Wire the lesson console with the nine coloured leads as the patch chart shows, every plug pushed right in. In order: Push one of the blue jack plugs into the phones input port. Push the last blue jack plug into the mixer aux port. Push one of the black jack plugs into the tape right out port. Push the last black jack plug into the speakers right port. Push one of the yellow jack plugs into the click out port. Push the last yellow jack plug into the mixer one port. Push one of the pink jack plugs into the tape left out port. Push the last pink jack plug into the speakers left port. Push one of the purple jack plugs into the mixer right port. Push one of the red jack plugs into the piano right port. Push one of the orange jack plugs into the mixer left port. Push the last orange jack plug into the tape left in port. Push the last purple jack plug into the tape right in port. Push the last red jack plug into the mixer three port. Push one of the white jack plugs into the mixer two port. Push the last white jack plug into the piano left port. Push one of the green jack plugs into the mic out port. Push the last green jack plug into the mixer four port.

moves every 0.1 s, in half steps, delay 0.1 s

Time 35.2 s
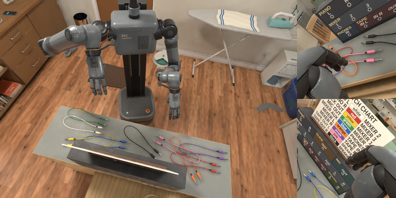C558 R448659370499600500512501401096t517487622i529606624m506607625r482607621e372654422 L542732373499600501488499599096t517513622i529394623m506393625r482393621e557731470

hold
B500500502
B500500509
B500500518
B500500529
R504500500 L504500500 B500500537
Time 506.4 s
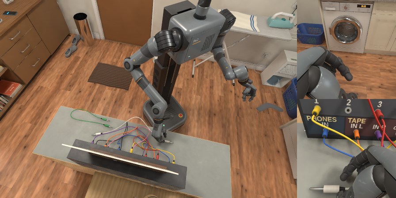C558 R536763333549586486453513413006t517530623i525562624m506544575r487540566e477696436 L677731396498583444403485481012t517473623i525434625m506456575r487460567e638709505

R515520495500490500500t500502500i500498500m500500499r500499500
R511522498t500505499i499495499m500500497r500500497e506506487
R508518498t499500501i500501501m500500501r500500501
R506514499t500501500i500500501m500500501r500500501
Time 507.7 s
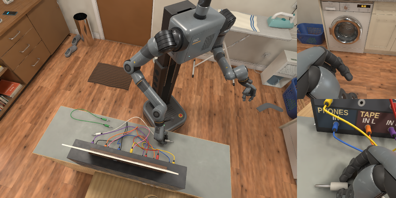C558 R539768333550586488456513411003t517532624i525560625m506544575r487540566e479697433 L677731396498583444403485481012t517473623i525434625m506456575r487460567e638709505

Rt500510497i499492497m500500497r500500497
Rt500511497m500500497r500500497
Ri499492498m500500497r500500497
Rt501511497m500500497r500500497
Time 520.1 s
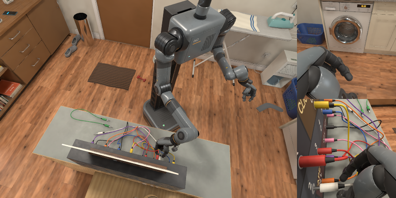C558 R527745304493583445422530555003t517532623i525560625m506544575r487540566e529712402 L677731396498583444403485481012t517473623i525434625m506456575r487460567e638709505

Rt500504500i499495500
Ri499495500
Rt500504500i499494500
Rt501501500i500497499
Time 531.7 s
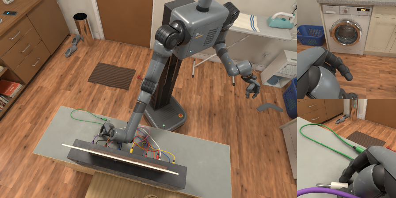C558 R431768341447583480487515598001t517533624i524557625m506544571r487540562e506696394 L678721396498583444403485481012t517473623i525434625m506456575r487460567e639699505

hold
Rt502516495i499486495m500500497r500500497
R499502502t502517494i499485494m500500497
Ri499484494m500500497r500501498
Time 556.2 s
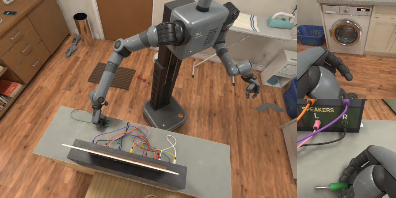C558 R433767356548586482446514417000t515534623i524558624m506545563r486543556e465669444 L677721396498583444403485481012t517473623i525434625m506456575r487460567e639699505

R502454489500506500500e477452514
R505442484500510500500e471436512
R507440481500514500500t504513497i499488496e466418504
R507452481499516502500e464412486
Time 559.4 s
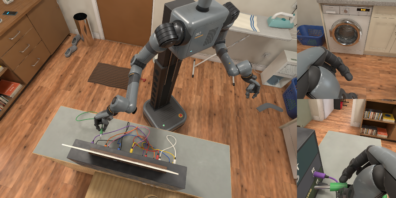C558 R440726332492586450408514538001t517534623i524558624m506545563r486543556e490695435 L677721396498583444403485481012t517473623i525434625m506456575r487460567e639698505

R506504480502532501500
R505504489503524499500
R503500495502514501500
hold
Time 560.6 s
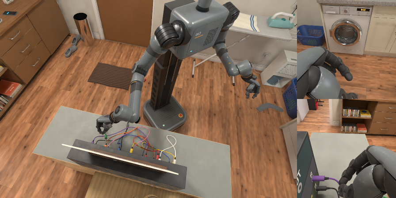C558 R441727329482587453417513554000t519540621i524552622m506545563r486543556e492697426 L677721396498583444403485481012t517473623i525434625m506456575r487460567e639699505

R496500481501496498500t498492503i501508503m500499503r500499502
R497500486t499498502i500503503m500499512r500498511
Rt499500501
Rt500504500i500497500r500499507
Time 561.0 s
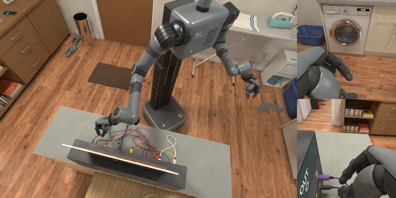C558 R440727326484587453416513553000t517538623i524556625m506543573r487540565e491696423 L677721396498583444403485481012t517473623i525434625m506456575r487460567e639699505

Rt500504500i500495500
Rt501502500i500496499
Rt501508497i499490496m500500497r500500498
Rt502514495i499485493r500500497
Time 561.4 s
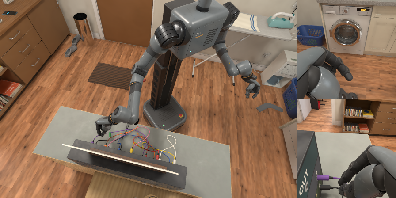C558 R440727326484587453416513553000t517541623i524552625m506544574r487540566e491696423 L677721396498583444403485481012t517473623i525434625m506456575r487460567e639699505

Rt501508497i500492497m500500497r500500497
Rt501503499i500497499m500500497r500500497
Rt501502499i500498499m500500497r500500497
Rm500500497
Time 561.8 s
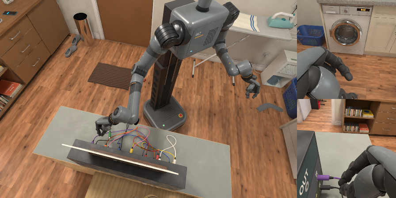C558 R440727326484587453416513553000t516541623i524551625m506544571r487540563e491696423 L677721396498583444403485481012t517473623i525434625m506456575r487460567e639699505

Rr500501498
Rr500501499
Rr500501500
hold
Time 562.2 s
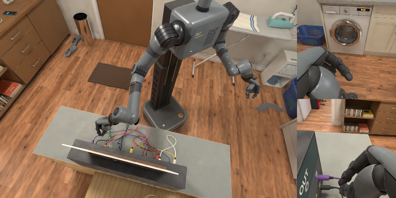C558 R440727326484587453416513553000t516541623i524552624m506544568r487541560e491696423 L677721396498583444403485481012t517473623i525434625m506456575r487460567e639699505

Rt501502499
hold
hold
hold
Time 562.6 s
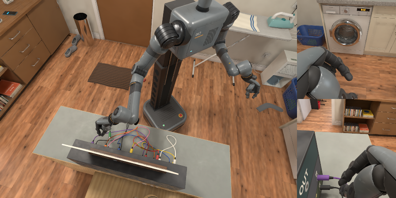C558 R440727326484587453416513553000t516541622i524552624m506544568r487541561e491696423 L677721396498583444403485481012t517473623i525434625m506456575r487460567e639699505

hold
hold
hold
hold
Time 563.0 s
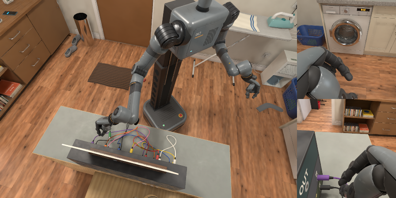C558 R440727326484587453416513553000t516541622i524552624m506544568r487541561e491696423 L677721396498583444403485481012t517473623i525434625m506456575r487460567e639699505

hold
hold
hold
hold
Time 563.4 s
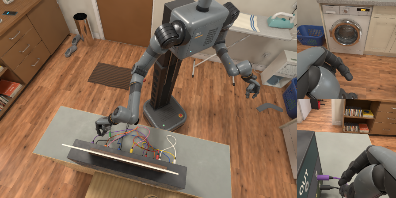C558 R440727326484587453416513553000t516541622i524552624m506544568r487541561e491696423 L677721396498583444403485481012t517473623i525434625m506456575r487460567e639699505

hold
hold
hold
hold
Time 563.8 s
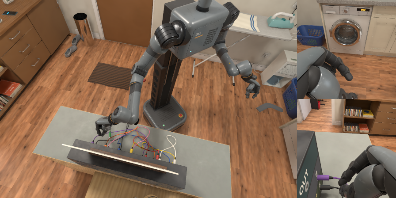C558 R440727326484587453416513553000t516541622i524552624m506544568r487541561e491696423 L677721396498583444403485481012t517473623i525434625m506456575r487460567e639699505

hold
hold
hold
Rt501503500
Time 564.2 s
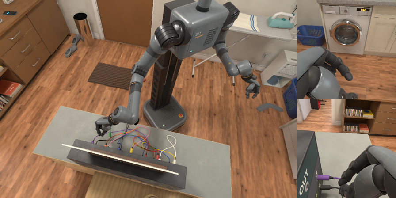C558 R440727326484587453416513553000t516541622i524552624m506544568r487541561e491696423 L677721396498583444403485481012t517473623i525434625m506456575r487460567e639699505

hold
hold
hold
hold
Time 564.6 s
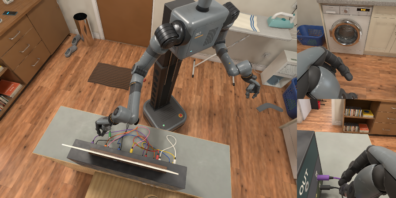C558 R440727326484587453416513553000t516541623i524552624m506544568r487541561e491696423 L677721396498583444403485481012t517473623i525434625m506456575r487460567e639699505

hold
hold
hold
hold
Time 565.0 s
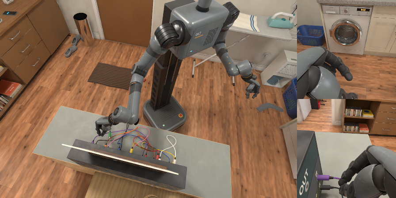C558 R440727326484587453416513553000t516541623i524552624m506544568r487541561e491696423 L677721396498583444403485481012t517473623i525434625m506456575r487460567e639699505

hold
hold
hold
Rt501502499
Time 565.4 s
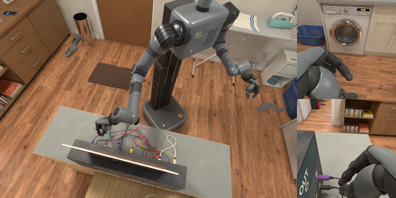C558 R440727326484587453416513553000t516541623i524552624m506544568r487541561e491696423 L677721396498583444403485481012t517473623i525434625m506456575r487460567e639699505

hold
hold
hold
hold
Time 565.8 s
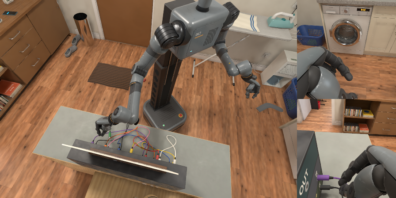C558 R440727326484587453416513553000t516541623i524552624m506544568r487541561e491696423 L677721396498583444403485481012t517473623i525434625m506456575r487460567e639699505

hold
hold
hold
hold
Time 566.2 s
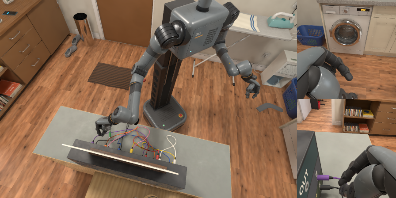C558 R440727326484587453416513553000t516541623i524552624m506544568r487541561e491696423 L677721396498583444403485481012t517473623i525434625m506456575r487460567e639699505

hold
hold
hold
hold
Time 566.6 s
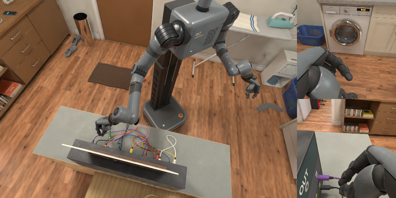C558 R440727326484587453416513553000t516541623i524552624m506544568r487541561e491696423 L677721396498583444403485481012t517473623i525434625m506456575r487460567e639699505

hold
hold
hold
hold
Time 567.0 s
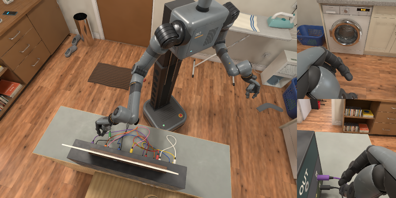C558 R440727326484587453416513553000t516541623i524552624m506544568r487541561e491696423 L677721396498583444403485481012t517473623i525434625m506456575r487460567e639699505

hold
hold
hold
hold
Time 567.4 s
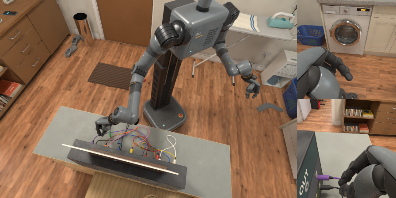C558 R440727326484587453416513553000t516541623i524552624m506544568r487541561e491696423 L677721396498583444403485481012t517473623i525434625m506456575r487460567e639699505

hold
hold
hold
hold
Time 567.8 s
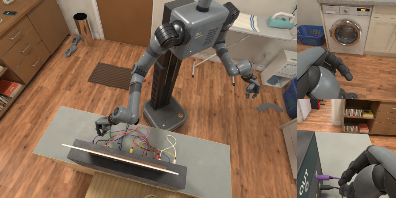C558 R440727326484587453416513553000t516541623i524552624m506544568r487541561e491696423 L677721396498583444403485481012t517473623i525434625m506456575r487460567e639699505

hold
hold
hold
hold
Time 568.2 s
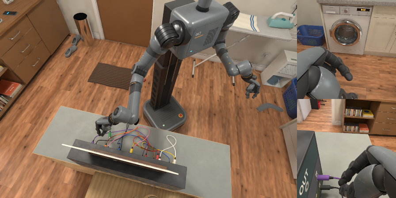C558 R440727326484587453416513553000t516541623i524552624m506544568r487541561e491696423 L677721396498583444403485481012t517473623i525434625m506456575r487460567e639699505

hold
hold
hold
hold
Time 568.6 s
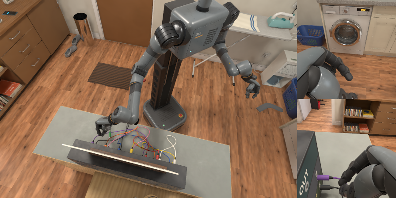C558 R440727326484587453416513553000t516541623i524552624m506544568r487541561e491696423 L677721396498583444403485481012t517473623i525434625m506456575r487460567e639699505

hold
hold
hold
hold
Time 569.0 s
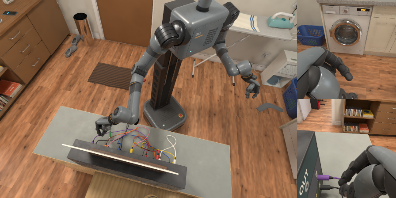C558 R440727326484587453416513553000t516541623i524552624m506544568r487541561e491696423 L677721396498583444403485481012t517473623i525434625m506456575r487460567e639699505

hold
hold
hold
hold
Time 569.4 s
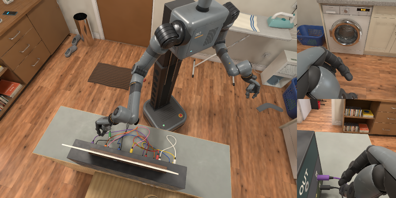C558 R440727326484587453416513553000t516541623i524552624m506544568r487541561e491696423 L677721396498583444403485481012t517473623i525434625m506456575r487460567e639699505

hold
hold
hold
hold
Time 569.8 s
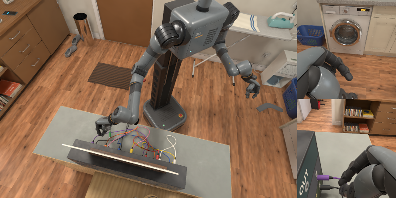C558 R440727326484587453416513553000t516541623i524552624m506544568r487541561e491696423 L677721396498583444403485481012t517473623i525434625m506456575r487460567e639699505

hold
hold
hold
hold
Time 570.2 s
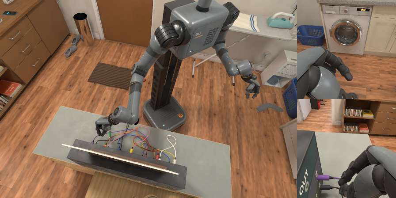C558 R440727326484587453416513553000t516541623i524552624m506544568r487541561e491696423 L677721396498583444403485481012t517473623i525434625m506456575r487460567e639699505

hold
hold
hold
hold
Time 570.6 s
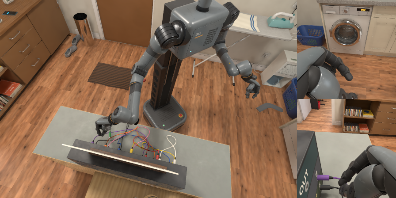C558 R440727326484587453416513553000t516541623i524552624m506544568r487541561e491696423 L677721396498583444403485481012t517473623i525434625m506456575r487460567e639699505

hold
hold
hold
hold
